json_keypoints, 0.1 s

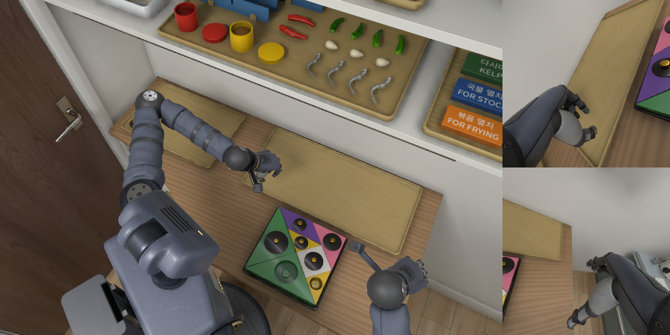R 491 -260 1076, 0 0 -100, 100 0 0, 96, tips 15 -12 123, 21 106 124, 4 106 125, -13 107 122, -28 104 102. L 457 225 913, 1 8 -100, -99 13 0, 15, tips 15 -26 124, 15 -68 126, 6 -44 74, -10 -40 66, -22 -39 59. Base. Camera 91 -295 2043, 26 44 -86, 84 -55 -3
{"right": {"points": [491.6, -260.0, 1196.4, 433.5, -260.0, 1076.5, 549.5, -260.0, 1076.4], "thumb": [15.0, -12.1, 123.1], "index": [21.1, 105.7, 124.2], "middle": [4.0, 106.3, 125.3], "ring": [-12.5, 106.7, 121.6], "little": [-28.1, 104.4, 102.2]}, "left": {"points": [455.8, 215.7, 1032.7, 439.9, 227.7, 913.1, 474.6, 223.2, 913.1], "thumb": [15.2, -25.8, 124.2], "index": [15.4, -68.1, 125.7], "middle": [6.2, -43.6, 74.2], "ring": [-9.7, -40.3, 65.6], "little": [-21.5, -38.9, 59.4]}, "base": [0.0, 0.0, 0.000]}

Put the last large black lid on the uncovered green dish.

{"right": {"points": [491.7, -260.2, 1196.9, 433.7, -260.2, 1076.9, 549.7, -260.3, 1076.9], "thumb": [14.9, -12.0, 123.1]}, "left": {"points": [457.0, 276.4, 1033.5, 441.5, 291.0, 914.1, 475.9, 286.9, 914.2], "thumb": [15.4, -25.6, 124.2], "index": [15.2, -67.0, 125.6], "middle": [6.3, -43.4, 74.1], "ring": [-9.7, -40.4, 64.9], "little": [-21.0, -39.4, 59.3]}}
